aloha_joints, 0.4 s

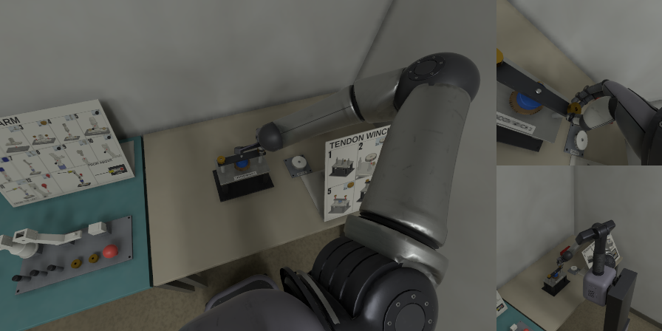R joints 126 49 22 117 44 46 -70, 491 -242 169, 0 1 -100, 93 -37 0, 17, tips 12 25 104, 19 53 105, 4 55 105, -8 36 47. Torso joints 844. Base. Head -24 57. Camera 115 -30 743, 49 -22 -84, -41 -91 0
[2.199, 0.862, 0.380, 2.036, 0.770, 0.810, -1.223, 0.21, 0.012, 0.025, 0.104, 0.019, 0.053, 0.105, 0.004, 0.055, 0.105, -0.008, 0.036, 0.047, 0.844, 0.000, 0.000, 0.000, -0.419, 1.002]

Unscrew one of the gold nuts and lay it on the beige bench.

[2.043, 0.673, 0.575, 1.871, 1.199, 1.232, -0.771, 0.31, 0.012, 0.020, 0.104, 0.019, 0.058, 0.105, 0.004, 0.060, 0.105, -0.008, 0.036, 0.047, 0.844, 0.000, 0.000, 0.000, -0.419, 0.999]
